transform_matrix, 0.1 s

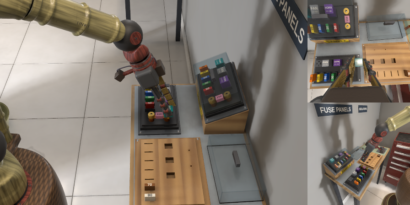R 499 255 103, 40 4 -92, 13 -99 1, 27. Camera 548 -599 906, -8 73 -68, 99 10 0
matrix: 0.910 0.125 0.396 0.499 0.120 -0.992 0.037 0.255 0.397 0.014 -0.918 0.103; gripper: 0.027

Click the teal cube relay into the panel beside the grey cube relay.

matrix: 0.910 0.132 0.394 0.493 0.123 -0.991 0.047 0.309 0.396 0.005 -0.918 0.104; gripper: 0.000
